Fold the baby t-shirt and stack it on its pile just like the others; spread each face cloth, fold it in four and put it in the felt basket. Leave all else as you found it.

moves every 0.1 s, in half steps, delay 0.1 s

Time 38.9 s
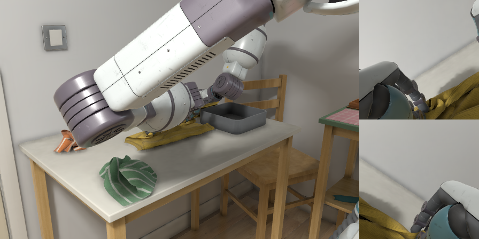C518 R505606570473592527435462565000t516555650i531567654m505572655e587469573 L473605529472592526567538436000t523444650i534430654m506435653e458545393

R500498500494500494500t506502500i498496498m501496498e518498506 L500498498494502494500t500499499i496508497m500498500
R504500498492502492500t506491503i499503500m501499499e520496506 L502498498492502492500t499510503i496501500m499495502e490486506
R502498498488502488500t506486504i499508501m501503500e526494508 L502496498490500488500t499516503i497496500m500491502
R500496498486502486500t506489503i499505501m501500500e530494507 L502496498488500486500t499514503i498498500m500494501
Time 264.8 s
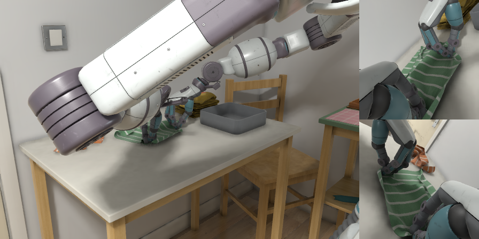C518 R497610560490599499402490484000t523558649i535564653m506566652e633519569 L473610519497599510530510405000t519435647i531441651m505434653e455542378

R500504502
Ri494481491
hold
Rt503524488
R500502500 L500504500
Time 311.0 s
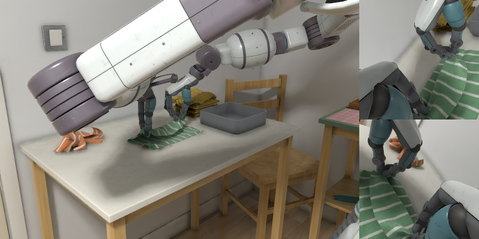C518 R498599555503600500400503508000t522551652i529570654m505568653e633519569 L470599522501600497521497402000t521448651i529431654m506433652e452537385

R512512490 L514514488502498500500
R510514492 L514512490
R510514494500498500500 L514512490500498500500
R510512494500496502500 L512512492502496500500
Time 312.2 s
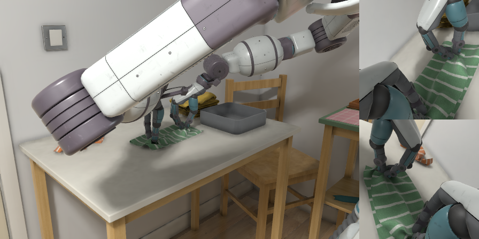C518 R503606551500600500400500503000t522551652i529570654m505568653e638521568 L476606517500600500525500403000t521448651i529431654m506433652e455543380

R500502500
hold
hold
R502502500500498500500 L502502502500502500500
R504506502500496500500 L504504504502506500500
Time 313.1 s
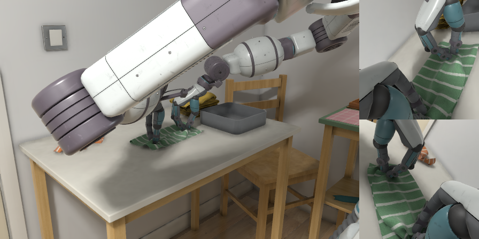C518 R504608551500600500400500499000t522551652i529570654m505568653e639521568 L477608517500600500520500402000t521448651i529431654m506433652e455543380

R506500502t499492501i500503500m500505501e502490504 L500500496t500508501i500497500m500495502
R508500500t499493501m500503501 L500500494t500507502
R506500500500498500500t499490501i500506501m500506501 L500500494500502500500t500510502i501494501m500495501
R506500500t500495501i500503501m500503501 L500500496t500504501i501497501m500497501
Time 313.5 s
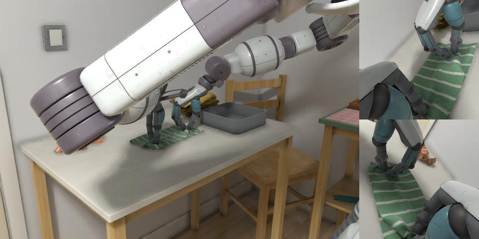C518 R506608551500600500400500499007t521545653i529572654m506572654e640519568 L477608516500600500519500402006t521455653i529428654m506428654e455542379

R504498502t500494500i500505500m500505500 L500500496500502500500t500505500i500495500m500495500
R506500500t500498500i500501500m500501500 Lt500500499i500499500m500499500
R506500498t500496500i500504500m500504500 L502500496500502500500t500503500i500497500m500497500
R506500500500498500500t500499500i500502500m500502500 L502500496t500501500i500499500m500499500
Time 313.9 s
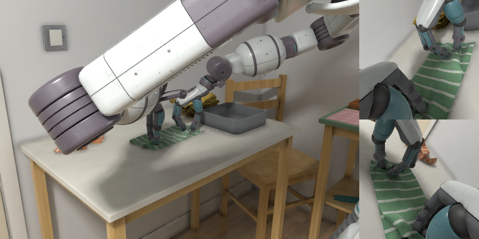C518 R507608551500600500400500499017t521539653i530576654m506576654e641519568 L477608516500600500517500402015t521459653i530424655m506424654e455542378

R506500500t500495500i500505500m500505500 L500500494500502500500t500505500i500496500m500496500
R506500500t500498500i500501500m500501500 L500500494t500501500i500499500m500499500
R506500500t500495500i500504500m500504500 L502500496500502500500t500504500i500496500m500496500
R506500502t500498500i500502500m500502500 L502500496t500501500i500499500m500499500
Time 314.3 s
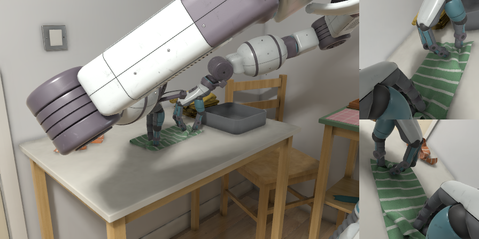C518 R508608551500600500400500498024t521536653i530580655m506580654e642518568 L477608514500600500516500401020t521462653i530422655m506421654e454541377

R506500500500498500500t500495500i500505500m500505500 L500500496500502500500t500505500i500495500m500495500e494492498
R506500500t501499500i500502500m500502500 L500500496t500501500i500499500m500499500
R506500500t501496500i500504500m500504500 L500500496500502500500t500504500i500496500m500496500
R506500500t500494500i500506500m500506500 L500500496t501506500i500494500m500494500
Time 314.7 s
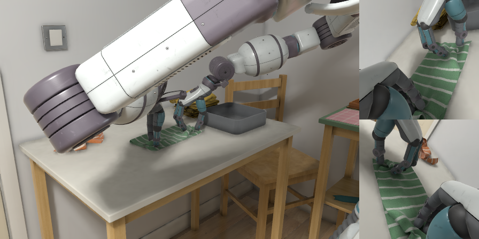C518 R509608551500600500400500497032t521532653i530584655m506584654e643518568 L477608514500600500515500401027t521466653i530418655m506418655e454540376

Rt500493500i500507500m500507500
hold
Lt500502500
R500498502 L500498500
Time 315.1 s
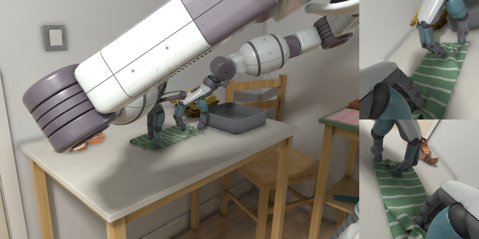C518 R510608551500600500400500497045t521526653i530591655m506591655e643518568 L477608513500600500514500401039t522471653i530412655m506412655e454540376

R500492502 L500492500
R500484500 L500484500
R500480498 L500480500
R500478500 L500478498
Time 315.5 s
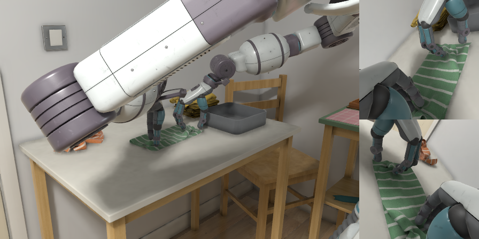C518 R510605552500600500400500497046t521525653i530591655m506591655e644516569 L477605513500600500514500401039t521472653i530412655m506412655e453539376

R500480500 L500480498
R500480500 L500480500
R500480500 L500480502
R500480500 L500480500
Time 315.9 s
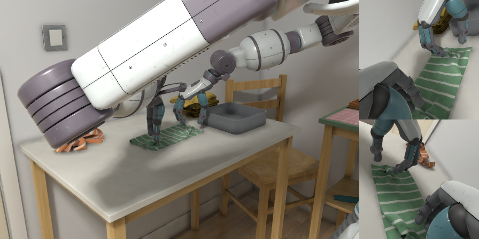C518 R510601551500600500400500497046t521525653i530591655m506591655e645515569 L477600513500600500514500401039t521472653i530412655m506412655e452538376

R500488500 L500488500
hold
hold
hold
R496500502500496500500 L504500502500504500500t500501500i500499500m500499500
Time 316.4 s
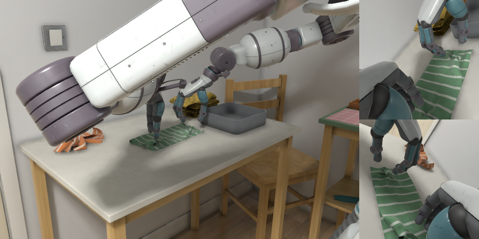C518 R510599552500600500400500497046t521525653i530591655m506591655e645514569 L477599513500600500514500401039t521472653i530412655m506412655e452537376

R490500502500492500500t500499500 L508500506500508500500t500502500
R482500504500488500500 L512500510500514500500i500498500m500499500
R476502508500484500500 L516500512500518500500m500499500
R470500511498478500500 L522500516500522500500m500499500
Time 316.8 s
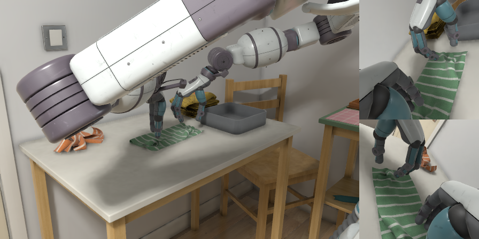C518 R507599552500600500401500488046t521525653i530591655m506591655e641514570 L480599515500600500505500400042t521473653i530410655m506411655e451536378

R466498511498476498500t500499500i500501500m500501500 L524500518500526500500t500501500i500499500m500498500
R464500509500474498500 L526500521500530500500e491478532
R460500507500472500500 L528500521500532500500t500502500i500499500
R462500507500472500500 L526500521500530500500i500499500
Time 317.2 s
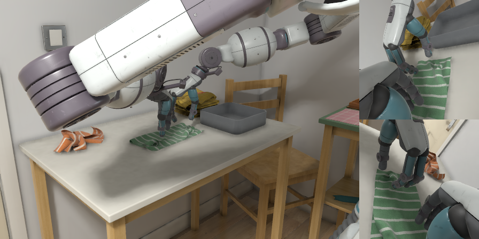C518 R499599554500600500405500469048t521524653i530592655m506592655e631514571 L485599519500600500484500401045t521474653i530409655m505409655e449532385

R466500505500474500500t500499500m500501500e454504503 L526502517498528500500i500499500m500499500
R470500501500476500500e458502501 L522500518500526500500t500501500i500499500
R476500496500478500500 L518500516500524498500t500501500
R478498492500482500500 L514500514500520498500
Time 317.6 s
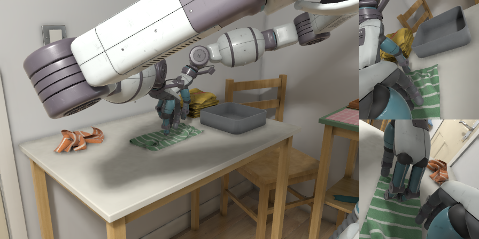C518 R492599555500600500412500452049t521523653i530592655m506593655e622516571 L490599523500600500465500406047t521476653i530408655m505408655e449530391

R482504490500484500500i500501500 L514502512500518500500t500501500i500499500m500499500
R482506486500484500500 L512508512500518500500
R482508484500482500500 L512508512500518500500
R480512482500482500500 L512512512500518500500
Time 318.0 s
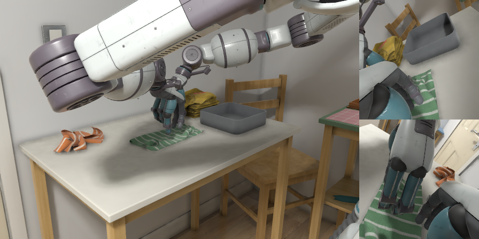C518 R488600552500600500419500442049t521523653i530593655m506593655e616518570 L493600525500600500452500412048t521476653i530407655m505407655e449529396

R480514484500484500500 L510512512500518500500t500501500i500499500
R480514482500486500500 L510512510500518500500
R482514482500486500500t500499500m500501500 L510512510500516500500m500499500
R482514482500486500500 L510514510500514500500t500501500
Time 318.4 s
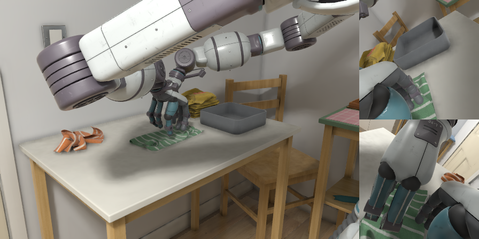C518 R484603548500600500426500433050t521523653i530593655m506593655e609521568 L495603528500600500441500419050t521477653i530407655m505407655e451530401

R484512486500488500500 L508514508500514500500
R486510486500490500500 L508512508500512500500
R490510488500492500500t500499500i500501500 L506510506500508500500i500499500m500499500
R492508492500494500500 L504508504500506500500
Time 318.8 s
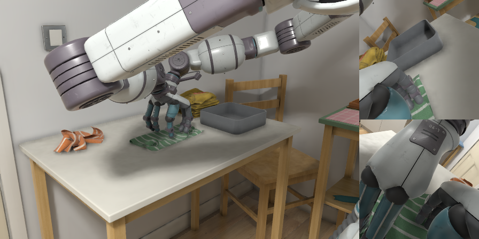C518 R481606545500600500432500427051t521523653i530593655m506594655e604523566 L497606529500600500434500425051t521477653i530406655m505406655e452531404

R494504494500496500500e488496500 L502506502498504500500
R498502498
L500500500
hold
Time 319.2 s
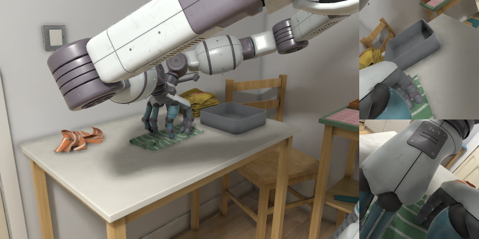C518 R480606545500600500433500426052t521522653i530594655m506594655e603523566 L497606530500600499433500426051t521477653i530406655m505405655e452532405

hold
L500500500
R500506500 L500506500
R500512500 L500512502
R500516500 L500516502
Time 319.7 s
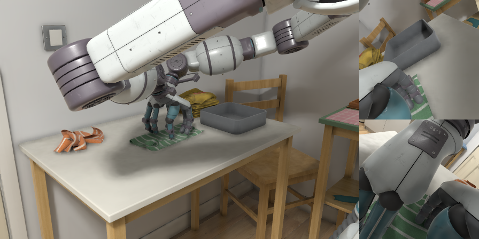C518 R480608545500600500433500426052t521522653i530594655m506594655e603523566 L497607530500600499433500426051t521477653i530406655m505405655e453532405

R498514500 L498516502
R500512498 L498514502
R500510498 L500510500t500501500
Rm500501500 Lt500501500
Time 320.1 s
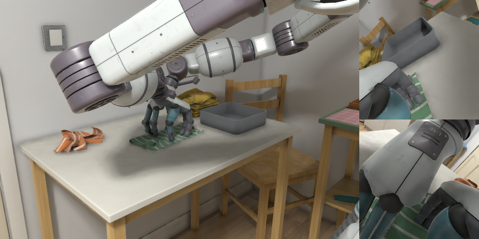C518 R480609545500600500433499426052t521522653i530594654m506593654e602524566 L497609530500600500433500426052t521478653i530406655m505406655e454533406

Li499500500m501500500
Rt501500500
Rt501500501
Ri500502501m500502501 Li500499500
Lt501500501
Rm501502501 L498508500500500500500
Rt502500500i501502500 Lt502500501
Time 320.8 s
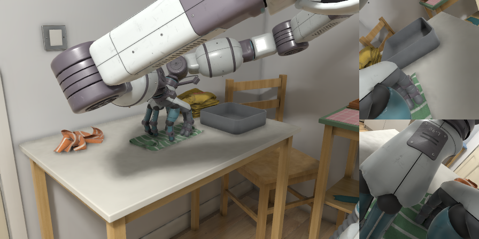C518 R480609545500600500433500426052t521522654i530593655m506594655e602524566 L497609530500600500433500426052t521478653i530406654m506406655e454533406

Rt501502500i501500500m500499500 Lt501498500i500501500m500502500
Lt501495500i500502500
R502508500m500498500 Lt501491498i500505499m500503499
Rt501503500i500499500 Lt501488498i500507499m500503499
Ri500498500m500498500 L498506500t501488498i500507499m500504499
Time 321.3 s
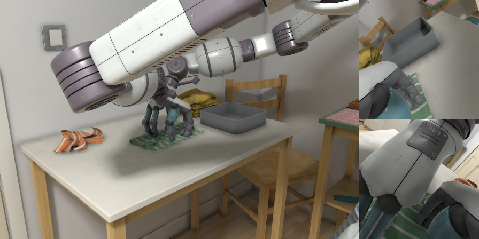C518 R480609545500600500433500426051t521522654i530593655m506593654e602524566 L497609530499600499433499426045t521475653i530409654m506408654e454533406

Rt501504500i500497500
Rt501510498i500493499m500497499 L500506500t500496500
Rt501516497i499490498m500495499 Lt500500501m500502500
Rt501512498i500492499 L498508498t500502501i500500501
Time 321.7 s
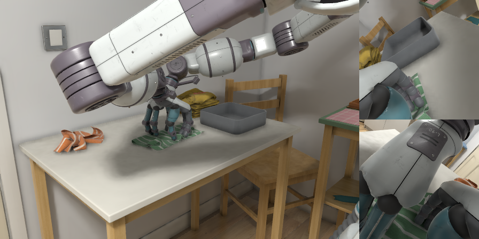C518 R480609545500600500433500426042t522528653i530589654m506591654e602524566 L497609530500600500433500426033t522466652i530414653m506411653e454533406

R500506500t500504500i500497500m500498500
R500506500t500498501m500499501 Lt500503501m500501501
R500508500
Rt499497501m500499501
R502510500
Lm500501500
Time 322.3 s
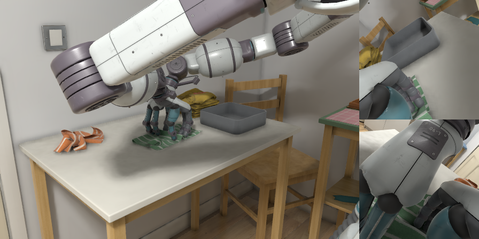C518 R480609544500600500433499426031t522534652i530584654m506586654e602525566 L497609530500600500433500426031t522466652i530415654m506414654e454533406

Rt500496501i500502501 Lt500504501i500499500m499500500
Rt500494501i500504501m500502500 Lt500506501i500497500m500498500
Rt500493501i500505501m500503500 Lt500507501i500496500m500497500
Rt500493500i500506500 Lt500508501m500497500
R500508500t500493501m500503501 Lt500508501i500497501m500498500
Rt500493501i500505501 Lt500509501m500498500
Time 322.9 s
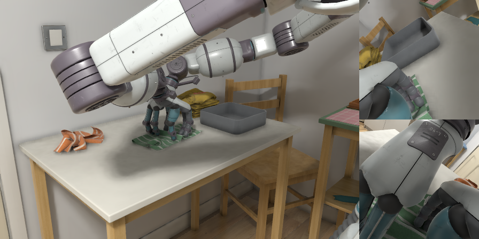C518 R480609545500600500433500426038t521530653i530587654m506588654e602525566 L497609530500600500433500426037t522469653i530412654m506411654e454533406

R500510500i500504501
Rt500499500i500501500m500499500 Lt500503501i500501500m500501500
R502510500t500503500i500499500m500499500 L498508500t500497500i500502500m500501500
Rt501508499i500496500m500498500 Lt501492499i500505499m500502500
